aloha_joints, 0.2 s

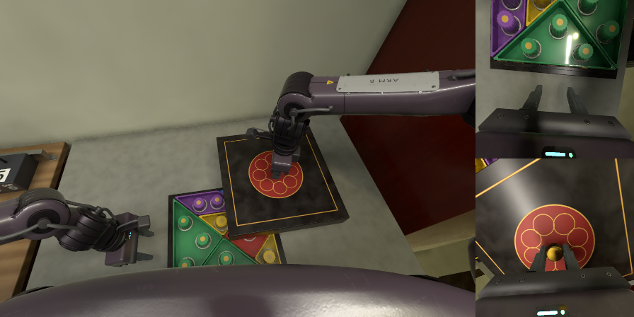R joints 94 32 -113 101 -69 -1 80, 453 -129 928, 0 0 -100, 98 -21 0, 31. L joints 79 86 -121 133 -46 -17 42, 256 241 872, 3 -26 -97, -99 -13 0, 50. Torso joints 802. Base. Camera 125 -1 1500, 55 -2 -84, -3 -100 0
[1.374, 1.505, -2.107, 2.330, -0.800, -0.304, 0.736, 0.45, 1.645, 0.565, -1.968, 1.771, -1.206, -0.013, 1.403, 0.28, 0.802, 0.000, 0.000, 0.000]

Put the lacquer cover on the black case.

[1.374, 1.657, -2.068, 2.239, -0.836, -0.177, 0.546, 0.45, 1.626, 0.503, -1.938, 1.863, -1.227, -0.051, 1.545, 0.00, 0.802, 0.000, 0.000, 0.000]
